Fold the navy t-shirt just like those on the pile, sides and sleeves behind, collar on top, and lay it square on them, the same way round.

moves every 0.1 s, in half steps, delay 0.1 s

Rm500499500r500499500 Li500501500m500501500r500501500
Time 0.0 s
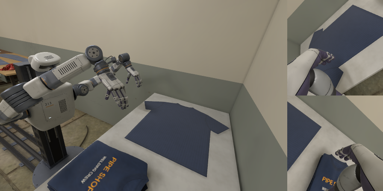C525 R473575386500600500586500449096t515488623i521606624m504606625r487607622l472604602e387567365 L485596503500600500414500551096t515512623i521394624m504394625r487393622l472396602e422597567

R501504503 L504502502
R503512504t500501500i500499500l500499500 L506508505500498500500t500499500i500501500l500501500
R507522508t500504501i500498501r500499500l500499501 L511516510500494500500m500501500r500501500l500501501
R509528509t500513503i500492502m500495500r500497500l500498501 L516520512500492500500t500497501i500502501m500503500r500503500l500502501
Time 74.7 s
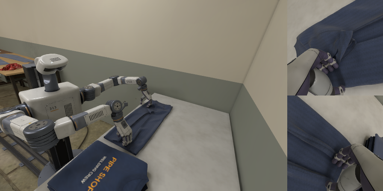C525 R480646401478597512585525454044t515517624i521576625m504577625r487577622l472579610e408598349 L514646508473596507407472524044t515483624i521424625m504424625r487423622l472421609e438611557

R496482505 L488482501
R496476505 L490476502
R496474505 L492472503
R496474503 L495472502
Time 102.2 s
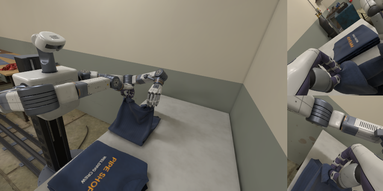C525 R480601451517595526551469580000t515543622i520558625m504559625r487552622l472555609e417558349 L518601429489595472532530590000t516456622i521441625m505442625r487446622l472445609e476593510

R529558554506502496500 L529556554503496499500
R528558552506502496500e531550542 L528556552503494499500
R526558546506502496500e530570535 L525558548
R523556545506502496500e527586531 L523558545503496499500
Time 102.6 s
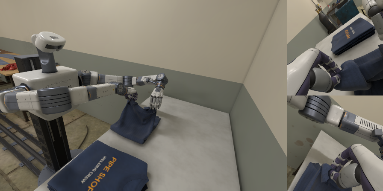C525 R486612462519593530551465578000t515543622i520558625m504559625r487552622l472555609e423564358 L524612440490596472530529591000t516456622i521441625m505442625r487446622l472445609e474596515

R521556539504504495500e522594528 L522556542503496499500
R520552537504502495500m500492497e515594528 L521552539503496499500e497508510
R519550534504502495500e510586529 L518550536501496498500e492516512
R516548530504502497500e506572529 L515548529e494516508
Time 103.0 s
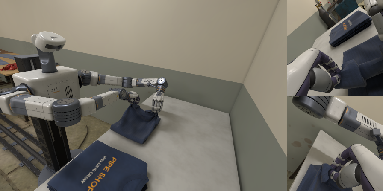C525 R490623470522592533551461576000t515543622i520558625m504559625r487552622l472555609e428582364 L529623448491596474527528592000t516456622i521441625m505442625r487446622l472445609e473599518

R514546527t502518492l500499500e504554529 L514546527503498499500
R513542524501502498500e505540531 L513542524
R512540521e500544527 L510538520
R511538519i500485494e498548526 L509536518500498500500
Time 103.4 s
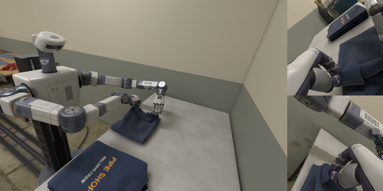C525 R493632476523591534552459575000t515543622i520558626m504558626r487552622l472554609e429593370 L532632454492596474526527593000t516456622i521441625m505442625r487446622l472445609e472602519

R510534516t503519492e497542523 L510534516
R508532515501502498500e497528519 L508532515
R507528512 L507528512
R505526512 L505526512503500499500
